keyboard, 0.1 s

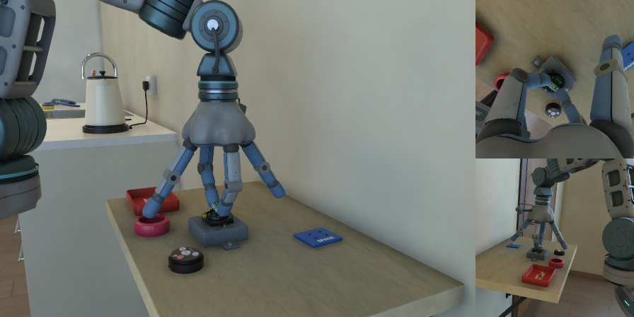R -29 194 587, 0 100 0, 43 0 -90, 22, tips 0 -24 156, 109 0 150, 0 17 157, -109 0 150. Base. Camera 250, 0 21 98, 100 0 0

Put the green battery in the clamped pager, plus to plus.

> f2 x15
